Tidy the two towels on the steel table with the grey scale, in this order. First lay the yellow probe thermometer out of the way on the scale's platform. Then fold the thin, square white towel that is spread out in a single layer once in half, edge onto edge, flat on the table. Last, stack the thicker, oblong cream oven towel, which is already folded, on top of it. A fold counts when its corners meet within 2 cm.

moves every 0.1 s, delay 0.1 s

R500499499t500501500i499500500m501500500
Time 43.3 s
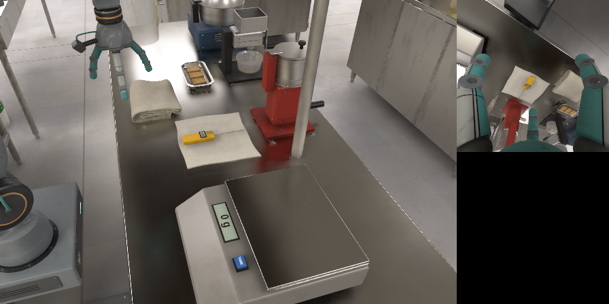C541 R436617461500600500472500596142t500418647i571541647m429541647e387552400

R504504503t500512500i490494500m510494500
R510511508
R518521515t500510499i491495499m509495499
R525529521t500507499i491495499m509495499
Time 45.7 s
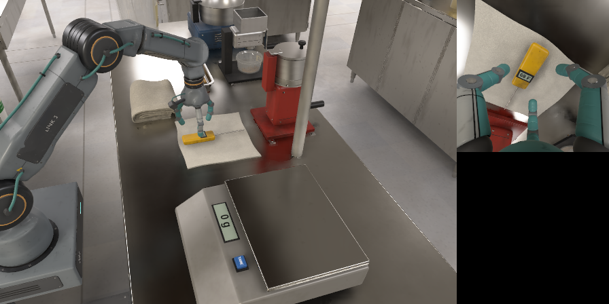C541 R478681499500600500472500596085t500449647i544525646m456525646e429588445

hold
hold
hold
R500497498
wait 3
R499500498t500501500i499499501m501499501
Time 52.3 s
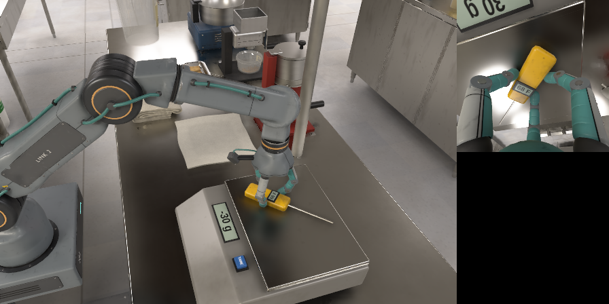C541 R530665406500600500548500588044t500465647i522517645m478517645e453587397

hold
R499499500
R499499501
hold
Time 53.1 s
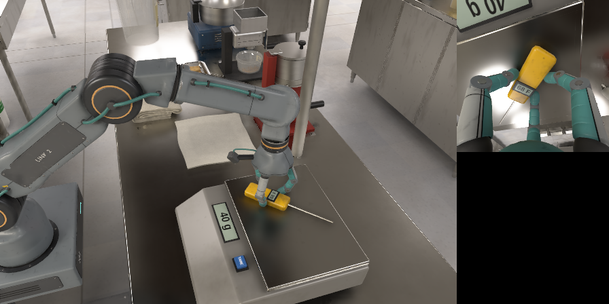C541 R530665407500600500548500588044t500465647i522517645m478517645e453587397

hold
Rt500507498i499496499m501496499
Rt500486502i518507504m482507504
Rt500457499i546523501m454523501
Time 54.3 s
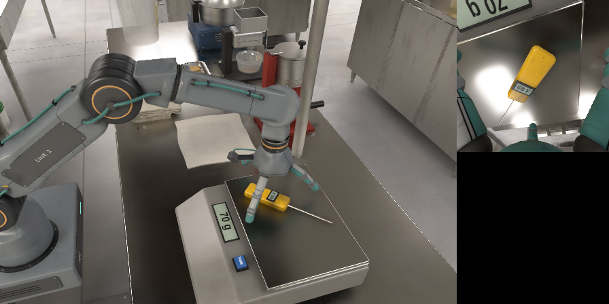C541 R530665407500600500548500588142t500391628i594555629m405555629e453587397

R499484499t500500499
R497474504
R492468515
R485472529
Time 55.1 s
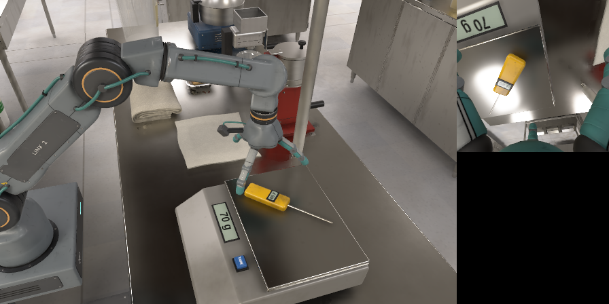C541 R523656422500600500547500588142t500392627i594555629m405555629e448582403

R469509564501494501500
R469511565501492501500
R469513565501492500500
R469516564500492500500
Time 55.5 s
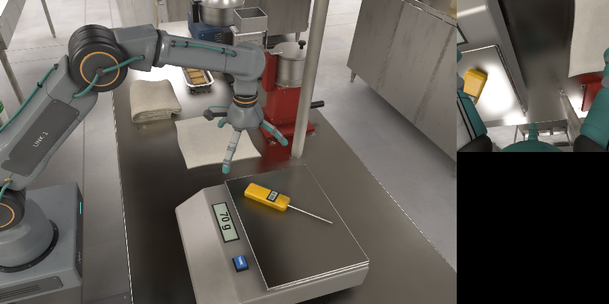C541 R515659440500600500542500591142t500392627i594555629m405555629e442580412

R470518563500492500500
R470521563500492500500
R471523563501492500500
R471524562501493500500
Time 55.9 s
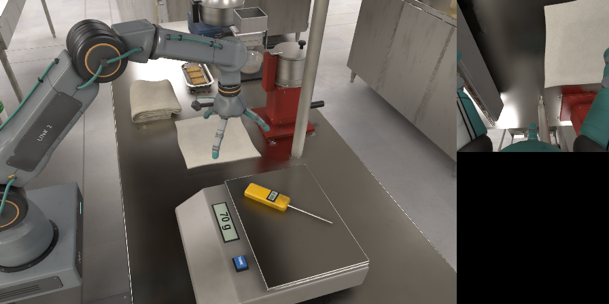C541 R505664460500600499534501594142t500392627i594555629m405555629e439581423

R472524562501493500500
R472525561
R472526560501496500500
R474529554
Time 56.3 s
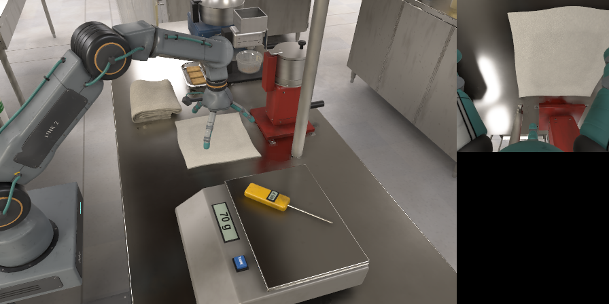C541 R495674483500600499526500596142t500392627i594555629m405555629e437586434

R479534543
R485536530
R491535517
R496527508
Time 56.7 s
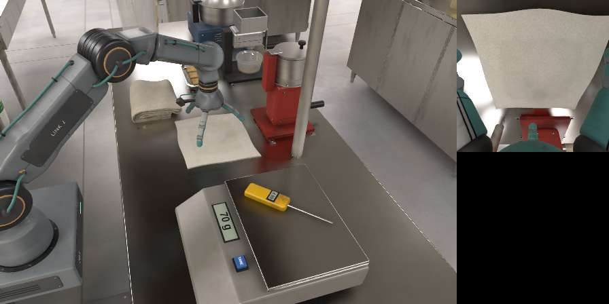C541 R489685497500600500525500597142t500392627i594555629m405555629e436594444

R498516502
R499507500
hold
hold
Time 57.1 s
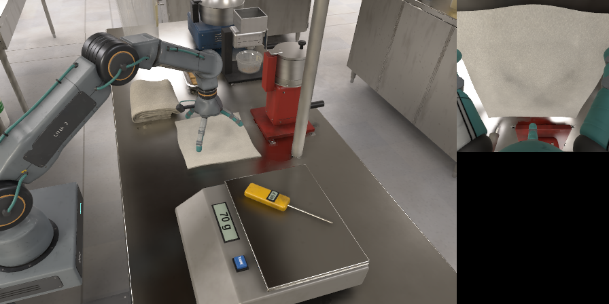C541 R488690498500600500525500597142t500392627i594555629m405555629e436597447

hold
R500499499
R500503499
R500511499
R500518499
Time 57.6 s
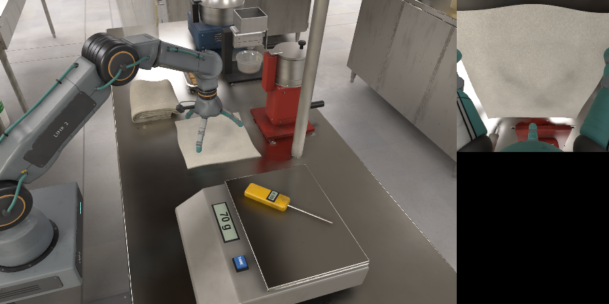C541 R488691498500600500525500597142t500392627i594555629m405555629e437597447

R499522499
R499518499
R499511499
hold
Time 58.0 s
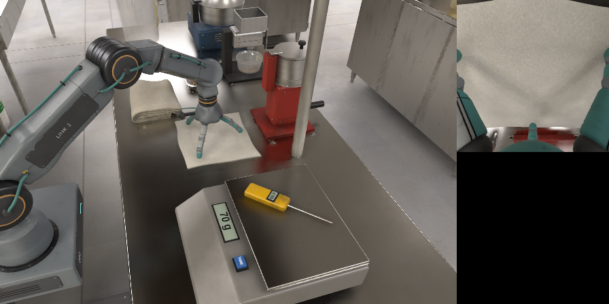C541 R488698498500600500525500597142t500392627i594555629m405555629e438600448

hold
hold
R493500497
R485500495
R474499492t500498499
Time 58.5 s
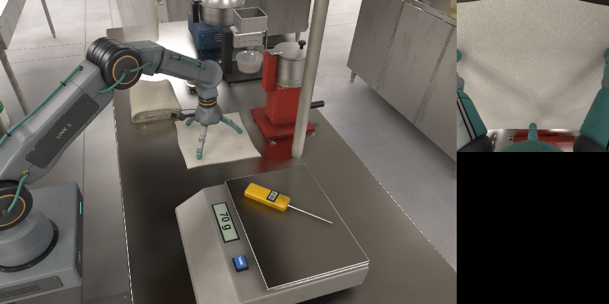C541 R488698498500600500525500597142t500392627i595555629m405555629e438600448

R467499490i502501498
R459499487
R452499485
R446499483
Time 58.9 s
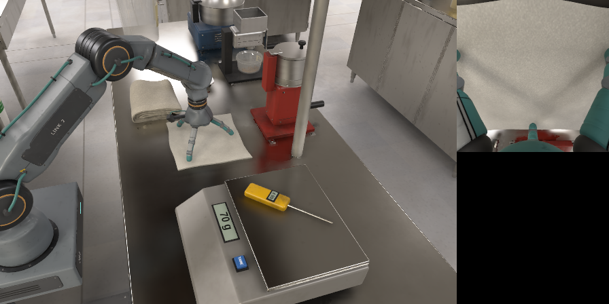C541 R478698496500600501525499597142t500391627i595555629m404555628e433593447

R443499482i502501498
R441499482499499500500
R441499482
R443499483
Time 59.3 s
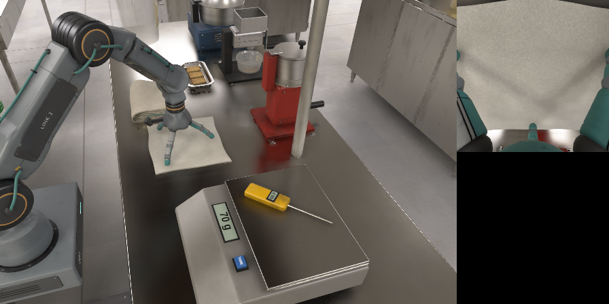C541 R461698491501600500525499597142t500391627i595555629m404555628e423583444

R447499484500499501500
R454500485t500501500
R461500487
R468500489
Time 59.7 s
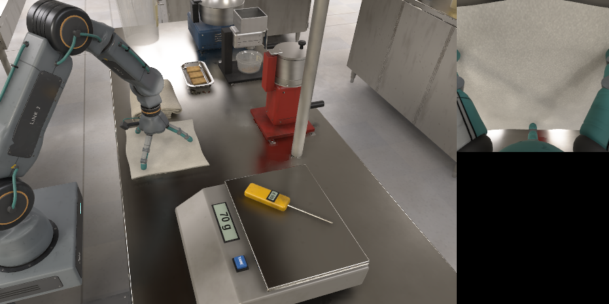C541 R444698486500600500524500597142t500391627i596555628m404555629e414576442

R475498492t500499500
R483492494
R489485496
R485480495500500499500i501500500
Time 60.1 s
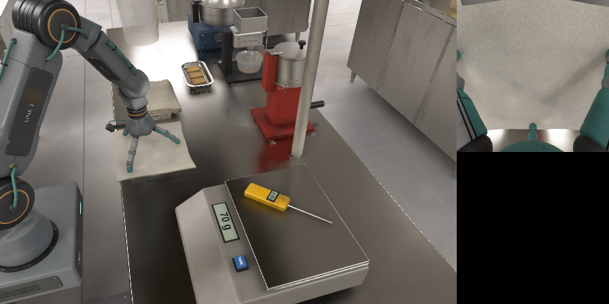C541 R435698483500600500523500597142t500391627i596555628m404555629e409573441

R478480492501500498500i501500500
R471485490501500496500i499500501
R468490489502500494500
R467495490502500493500
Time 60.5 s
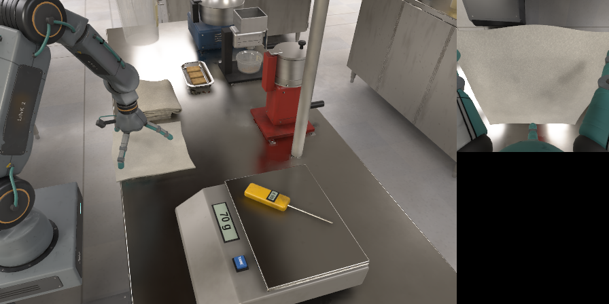C541 R430693482502600501523499597142t500391627i597556628m405555629e404568437

R467496490502500493500
R467497490503500492500
R467497489503500493500
R469497490502500494500
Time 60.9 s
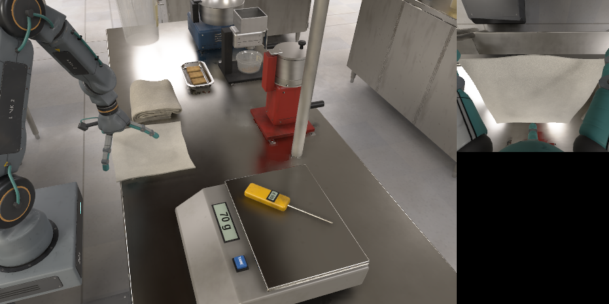C541 R418691478511599503523495597142t500391627i595556629m405555629e395564434

R473498491501500496500
R482498493
R490499496
hold
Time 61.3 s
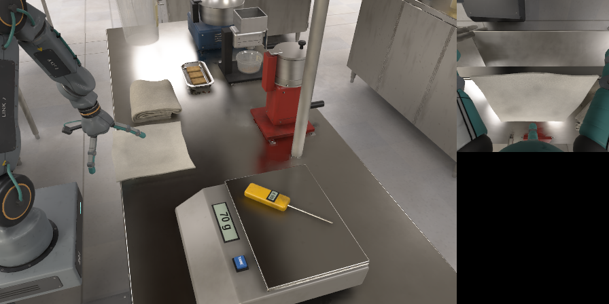C541 R410690476516599505523492597142t500391627i595556629m405555629e389562432

hold
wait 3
R501499499
R502499499
hold
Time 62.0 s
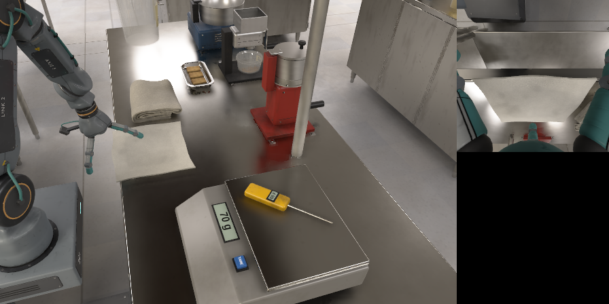C541 R409690475516599505523492597142t500391627i595556629m405555629e388562431

hold
hold
Rt500501503i496497504
Rt500514512i486491512
Rt500521515i485491512
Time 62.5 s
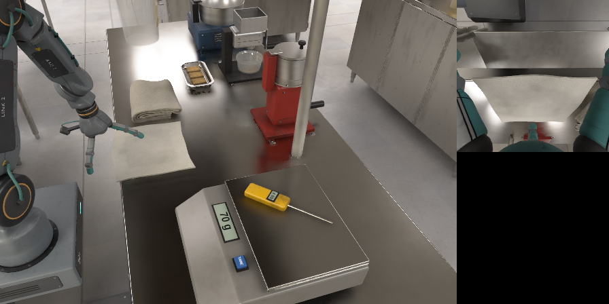C541 R409690475516599505523492597142t500391628i595555630m405555629e388562431

Rt500516511i485491511
Rt500523512i484491509
Rt500524510i484491508
Rt500524509i483490507
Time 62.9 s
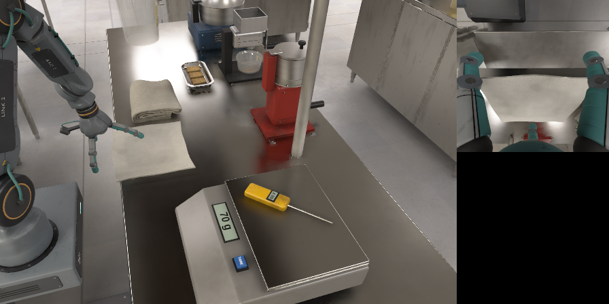C541 R409690475516599505523492597142t500414644i576544644m405555629e388562431

Rt500525507i483490506
Rt500526504i483490504
Rt500526503i483490503
Rt500526500i483490502
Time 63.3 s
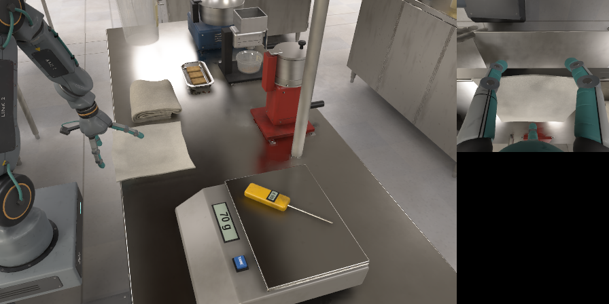C541 R409690475516599505523492597135t500447655i556532652m405555629e388562431

Rt500523498i483490500
Ri483490499
Rt500510497i483490498
R500500498t500507497i484491497
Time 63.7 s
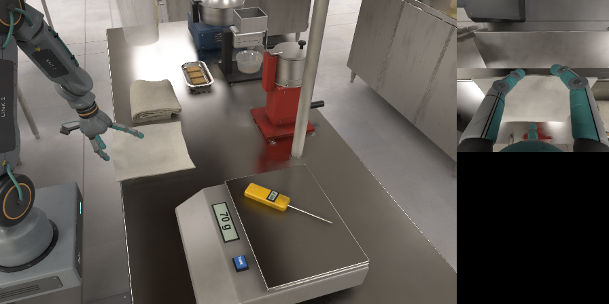C541 R409690475516599505523492597100t500477654i535520653m405555629e388562431

R497505498t500508496i486492497
R493510497t500509495i487493497
R493516497t500508495i488493497
R495519498i490494497
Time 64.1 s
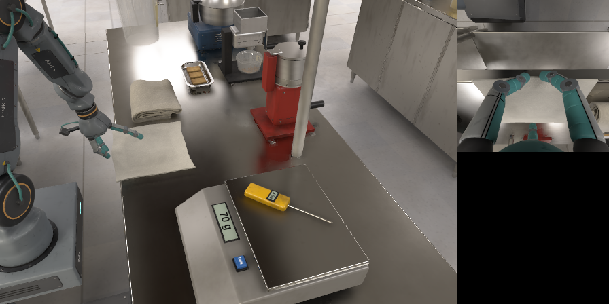C541 R408692475516599505523492597079t500487650i517510650m405555629e388562432

R498521498
R501520500
R507516501
R513509503
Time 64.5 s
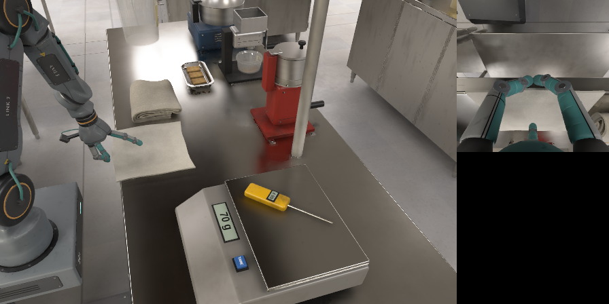C541 R407698475517599505523492597069t500492646i508504647m405555629e389565438

R515499503
R514491503
R511484502
R509481502
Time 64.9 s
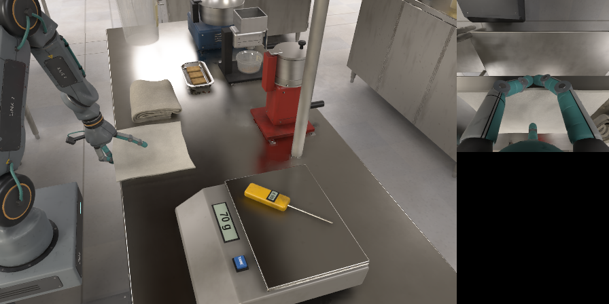C541 R411700476516599505523492597069t500492646i508504647m405555629e391567439

R509480502
R509482501
R507487501i498500499
hold
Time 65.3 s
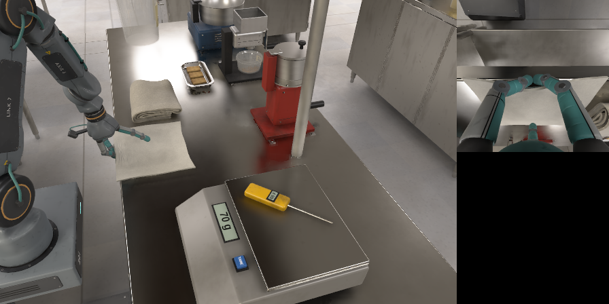C541 R413694477516599505523492597070t500491647i509504647m405555629e392564435

hold
Ri499500500
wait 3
Rm510494509
Rm514492511
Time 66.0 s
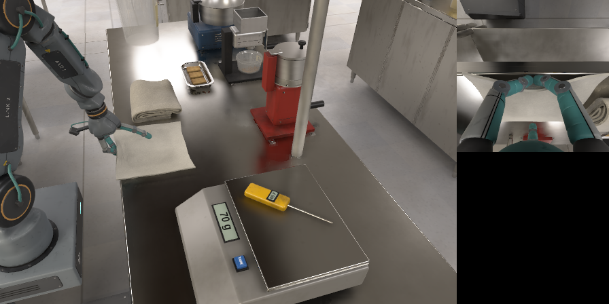C541 R415692477516599505523492597069t500492646i507505647m405555629e392564434

Rm515491511
Rm516491510
Rm516491508
Rm516491507
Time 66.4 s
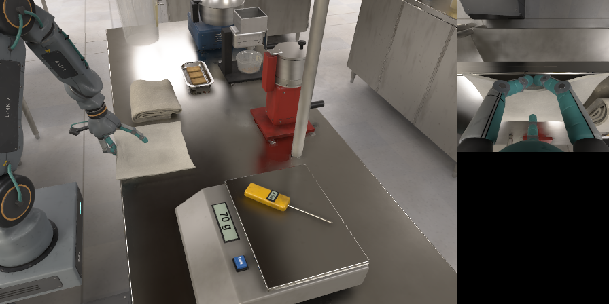C541 R415692477516599505523492597056t500492647i507505647m421546641e392564434

Rm517490506
Rm517490504
Rm517490503
Rm517490502
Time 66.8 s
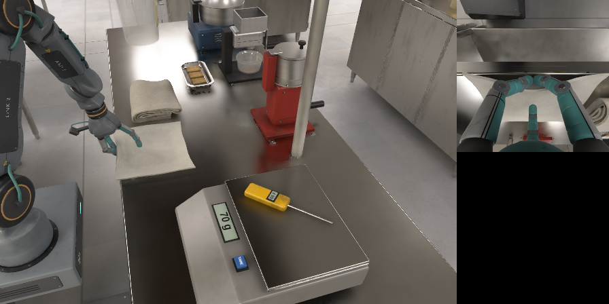C541 R415692477516599505523492597040t500492647i507505647m442534649e392564434

Rm517490500
Rm517490499
Rm515491499
Rm513493499
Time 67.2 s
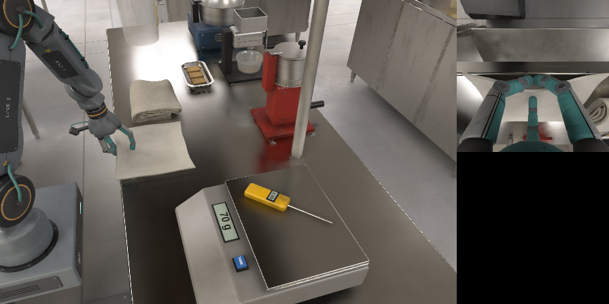C541 R415692477516599505523492597024t500492647i507505647m463522650e392564434

Rm504498497
Rm510494499
Rm510494499
hold
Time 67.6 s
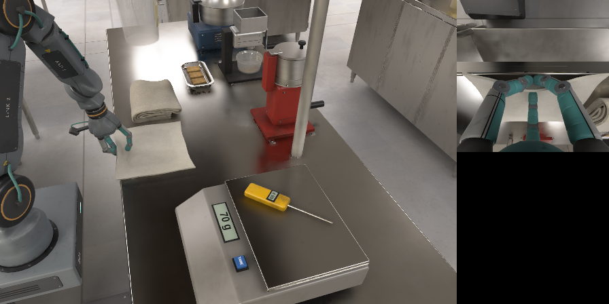C541 R415692477516599505523492597015t500492647i507505647m474515648e392564434

Rm511494498
Rm511494497
Rm511494497
Rm509494497
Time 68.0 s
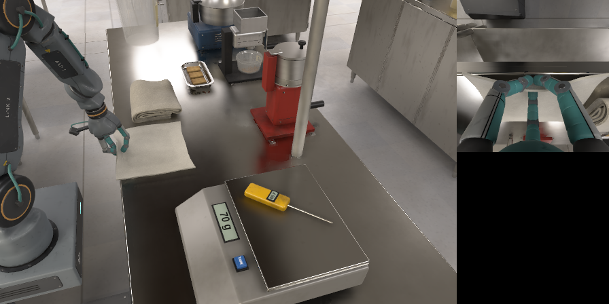C541 R415692477516599505523492597005t500492647i507505647m487508647e392564434

hold
hold
hold
hold
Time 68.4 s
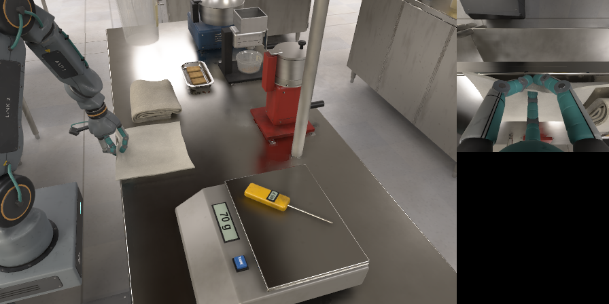C541 R415692477516599505523492597005t500491647i509504647m489506648e392564434

hold
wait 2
R508494500498500506500
R515488502496500512500
R524485505494500519500
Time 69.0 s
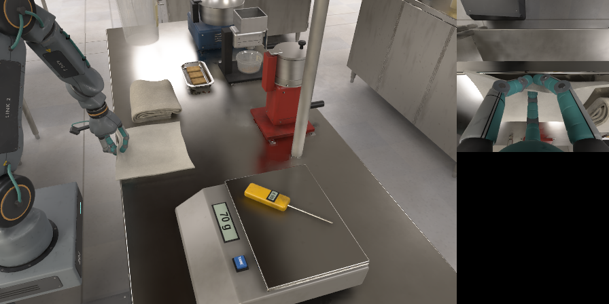C541 R416691477514599503523493597005t500491647i509503647m489506648e392564434

R528484508494500523500
R532488510494499524500
R536491511494499525500
R539494511494499525500
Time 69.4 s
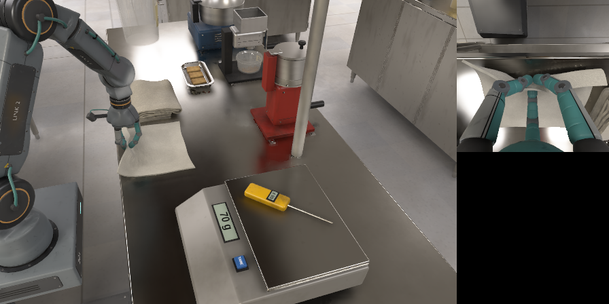C541 R424687479490599496524506597005t500491647i509504648m489505648e402566434

R541495511494500524500
R542494511495500521500
R542491510496500517500
R543490510497500513500
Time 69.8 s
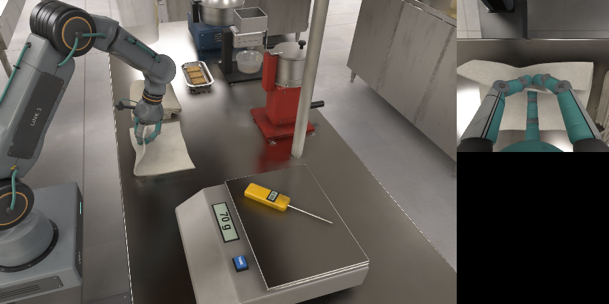C541 R436685483466593489520518596005t500490647i509504648m489505647e418577440

R544490510497500510500
R545493511498500507500
R544495511499500503500i498500499
R542499510501500499500
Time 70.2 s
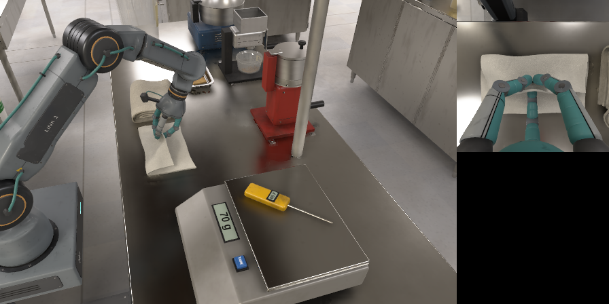C541 R450683487455589487518523596005t500490647i509504648m489505647e430588444

R537502509502500494500
R530507507503500489500
R521510505504500485500
R513513502505500482500
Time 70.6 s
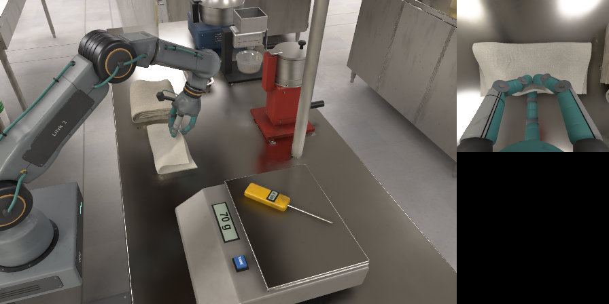C541 R462684490461591488519520596005t500490647i509504647m489505647e435595446

R506513501506500480500
R502509499507500479500
R499505499507500480500
R498501499505500485500
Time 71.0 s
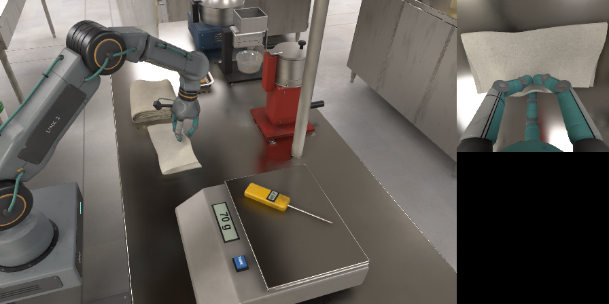C541 R465689491482598494522510597005t500490647i509503647m489505648e431589444

hold
R499499499
hold
hold
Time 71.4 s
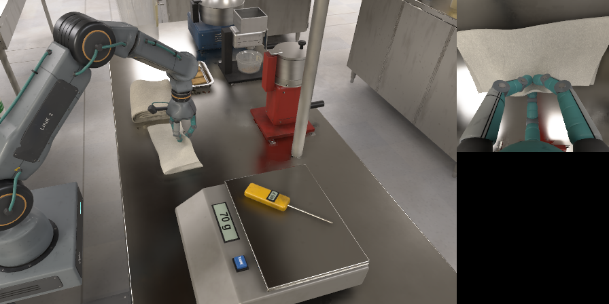C541 R465689491491600497523504597005t500490647i509504647m489505648e426584443

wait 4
R499499498
hold
hold
hold
Rt500491500i506505500m494505500
Rt500491498m494505499
Rt500484503i509506502m487509504
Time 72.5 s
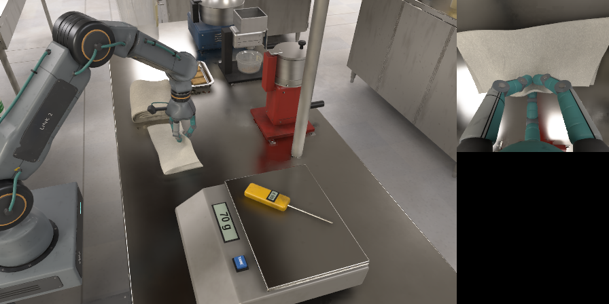C541 R465689491492600497523504597007t500489647i509504647m488505647e426584443

Rt500480504i511507503m484510505
Rt500479503i512507502m484510504
Rt500482500i511507501m483510502
Rt500483499i511506501m483510501
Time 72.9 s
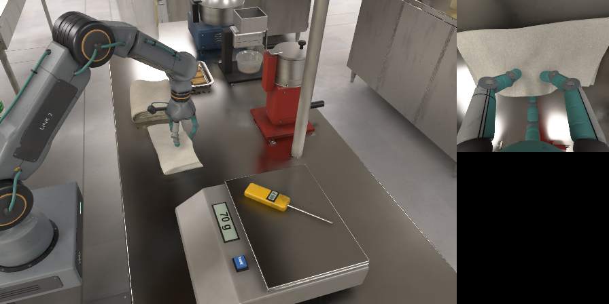C541 R465689491492600497523504597045t500466650i521512649m472516652e426584443

Rt500482498i512507500m483510500
Rt500482497i512507500m483510498
Ri512507499m483510497
Rt500493499i512507499m483510496
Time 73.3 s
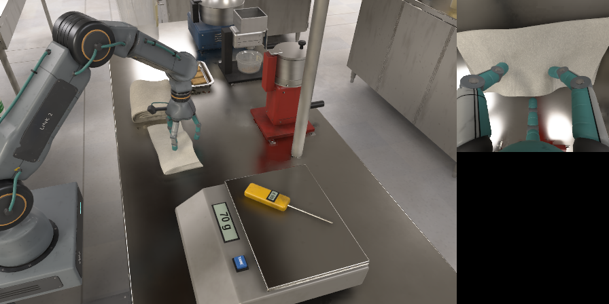C541 R465689491492600497523504597086t500443648i535520650m452528652e426584443

Ri512507498m483510494
Rt500499500i512507498m483509494
Ri509505498m483509492
R500497499m484509491
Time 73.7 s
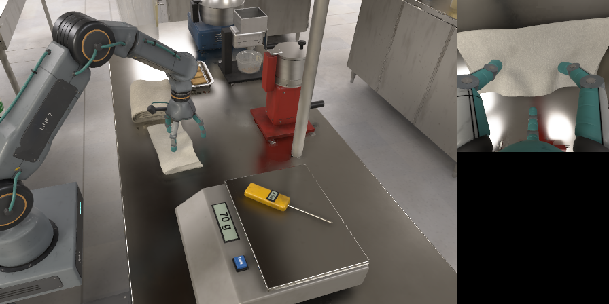C541 R465689491492600497523504597118t500436647i549528648m431540647e426584443

R503489498500497499500m485509490
R508482497501494497500m485509488
R519484493501490494500m489507490
R530493490501486493500
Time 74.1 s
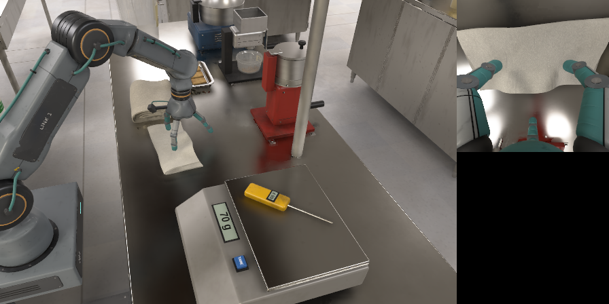C541 R466687491493600497521504598137t500436647i554531647m411551635e426583442

R531507490501488493500
R526519491501491495500t500502500
R515523494
R507522497
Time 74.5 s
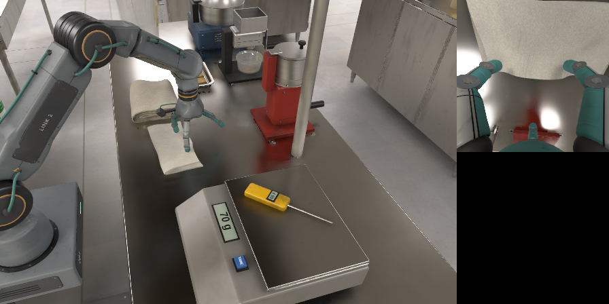C541 R475687488500600498508502600141t500437647i555531647m405555629e428583440

R503514498t500502500
Rt500501499
hold
hold
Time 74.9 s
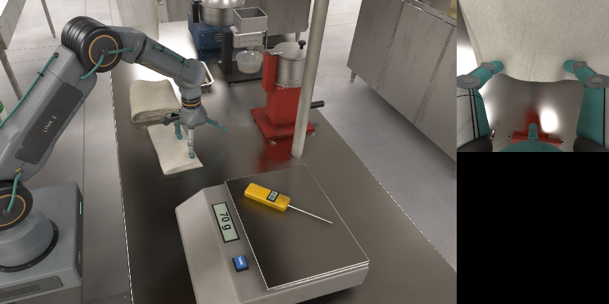C541 R477693488501600498506501600140t500439647i555532647m405555629e430586441

hold
Rt500490501i506504500
hold
hold
hold
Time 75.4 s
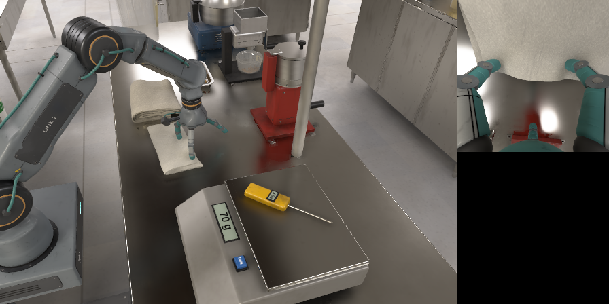C541 R477693487501600499506501600142t500432647i558533647m405555629e430586441

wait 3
Rt500501500
hold
hold
R498489499
R495478499i502501500
R489464502
